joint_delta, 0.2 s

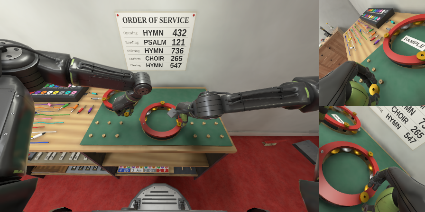R joints 109 43 -112 133 56 -68 87, 409 -102 103, -2 1 -100, 98 21 -1, 38, tips 15 20 125, 23 73 125, 6 74 125, -10 40 66, -21 39 59. L joints 112 21 -118 103 92 -102 158, 451 166 108, 0 1 -100, -12 -99 -1, 19, tips 15 -30 124, 24 -64 125, 6 -64 125, -10 -42 56, -22 -42 51. Torso joints 348. Base. Head 0 46. Camera 103 -1 518, 70 0 -72, 0 -100 0

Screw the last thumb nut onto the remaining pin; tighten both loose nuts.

R509550482482536630291501t500500500i500500500m500500500r500500500l501500499 L513425497506537523523486t500490497i499505499m500505498r500500500l501501501 B500500500
